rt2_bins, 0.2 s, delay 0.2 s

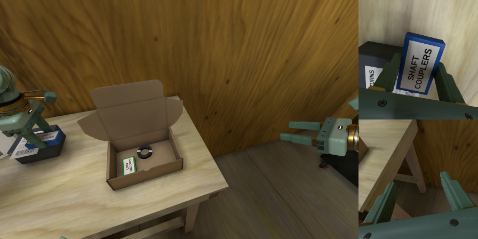R 546 -225 149, 45 74 -50, 85 -52 0, 66. L 325 529 121, 2 1 -100, -86 -51 -2, 49. Base. Head 16 42. Camera 154 23 479, 71 20 -68, 28 -96 0

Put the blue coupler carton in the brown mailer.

0 128 128 128 128 128 128 103 127 126 128 128 128 128 147 128 128 128 128 128
